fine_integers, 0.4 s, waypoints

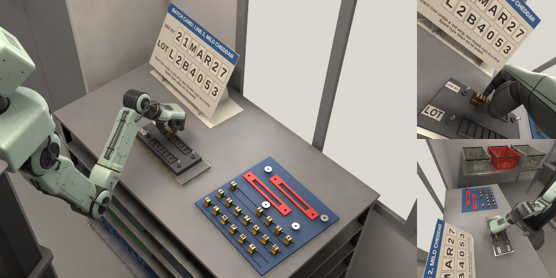R 645 -58 844, 0 -2 -100, 86 -50 1, 6, tips 20 38 149, 22 73 151, 8 54 76, -13 52 68. Camera -517 -743 2249, 62 28 -73, 42 -91 0
64493,-5816,84431,27109,15596,-91,625,2001,3790,14863,2191,7269,15061,845,5380,7588,-1348,5181,6761

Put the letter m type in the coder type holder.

64493,-5818,85122,27102,15592,-79,957,2001,3590,14863,2091,7669,15061,749,5220,8705,-1340,4855,7841
